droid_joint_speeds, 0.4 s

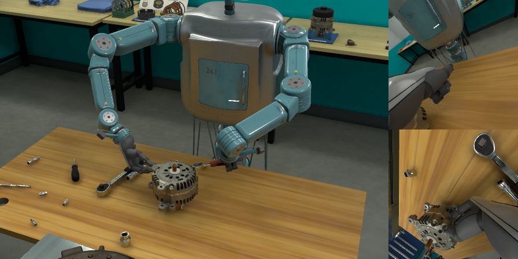R joints 97 36 -132 78 4 30 -110, 562 -98 127, 20 98 0, 0 0 -100, 1, tips 24 36 123, 24 55 125, 4 48 121. L joints 84 19 -93 53 112 -96 -110, 493 164 97, -2 15 -99, 83 55 7, 0, tips 54 -100 78, 24 -43 56, 5 -40 53. Torso joints 288. Base. Camera 1671 512 958, -81 -33 -48, -37 93 -1

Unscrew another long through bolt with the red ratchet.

[0.00, 0.00, 0.00, -0.01, 0.00, 0.00, 0.00, 1.00, 0.000, 0.000, 0.000, 0.000, 0.000, 0.000, 0.000, 0.000, 0.000, -0.06, 0.55, -0.06, 1.44, -0.17, 1.46, 2.36, 1.00, 0.000, 0.000, 0.000, 0.000, 0.000, 0.000, 0.000, 0.000, 0.000, 0.000, 0.000, 0.000, 0.000]
